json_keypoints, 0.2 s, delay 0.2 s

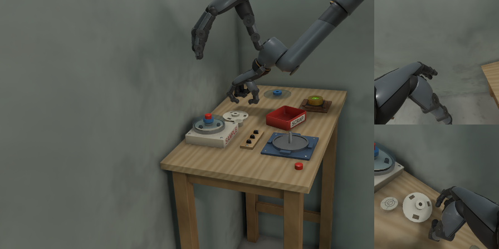R 530 -526 36, 0 0 -100, 83 -55 0, 19, tips 17 22 108, 26 70 109, 6 44 75, -13 40 67. L 620 62 394, 0 0 -100, -100 0 0, 96, tips 17 13 122, 29 -106 123, 6 -107 125, -18 -107 121. Base. Camera 687 915 612, 3 -91 -41, -100 0 -9
{"right": {"points": [530.2, -525.6, 156.2, 513.8, -515.4, 36.2, 546.1, -536.9, 36.3], "thumb": [17.3, 21.9, 107.6], "index": [26.1, 70.5, 108.9], "middle": [5.6, 44.1, 75.2], "ring": [-13.1, 40.3, 66.9]}, "left": {"points": [620.4, 61.9, 514.3, 562.4, 62.0, 394.3, 678.4, 62.1, 394.3], "thumb": [16.9, 12.6, 122.0], "index": [29.1, -106.0, 123.5], "middle": [5.6, -106.9, 124.6], "ring": [-18.0, -107.0, 121.0]}, "base": [0.0, 0.0, 0.000]}

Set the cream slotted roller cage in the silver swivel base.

{"right": {"points": [545.8, -514.6, 156.8, 529.3, -504.3, 36.8, 561.8, -525.4, 36.8], "thumb": [17.3, 21.7, 107.7], "index": [26.0, 70.6, 108.6], "middle": [5.6, 44.1, 75.3], "ring": [-13.1, 40.3, 67.0]}, "left": {"points": [620.3, 62.0, 514.5, 562.3, 62.0, 394.5, 678.3, 62.1, 394.5]}, "base": [0.1, 0.0, 0.000]}
